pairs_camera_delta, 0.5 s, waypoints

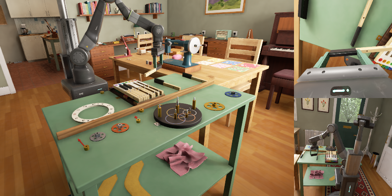R 79 -234 1274, 5 91 41, -48 38 -79, 89. Base. Camera 410, -4 -92 -39

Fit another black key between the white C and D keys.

position x=-76 y=+50 z=-108 rotation rx=-0.9 ry=-37.9 rz=-16.3 grip=-10 | base forward=+0 left=+0 turn_left=+0.0
